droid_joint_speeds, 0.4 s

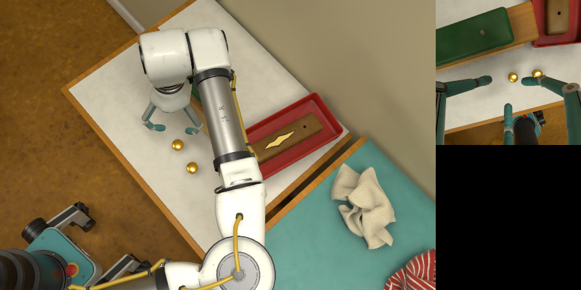R joints 101 41 -91 94 -86 93 19, 549 -128 125, 1 0 -100, -82 -57 -1, 56, tips 0 -39 199, 28 16 199, -28 16 199. Torso joints 281. Camera 314 -411 1018, 27 18 -94, 64 -76 3

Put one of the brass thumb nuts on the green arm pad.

[-0.22, 0.04, -0.07, 0.07, -0.19, -0.20, -0.18, 0.74, 0.000, 0.013, -0.001, -0.003, -0.003, 0.000, 0.003, -0.001, 0.000, 0.000]
